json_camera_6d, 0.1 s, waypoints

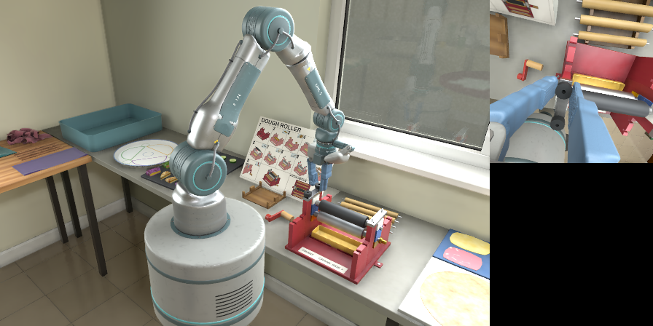R 269 81 1334, 0 90 43, 69 31 -65, 25. Base. Camera 838, 0 -90 -43
{"arm": {"position": [0.269, 0.081, 1.334], "rotation": [0.720, -0.303, 0.624, 0.694, 0.311, -0.649], "gripper": 0.025}, "base": [0.000, 0.000, 0.000]}

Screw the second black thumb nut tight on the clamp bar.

{"arm": {"position": [0.269, 0.082, 1.334], "rotation": [0.720, -0.302, 0.625, 0.694, 0.310, -0.650], "gripper": 0.034}, "base": [-0.001, 0.000, 0.000]}
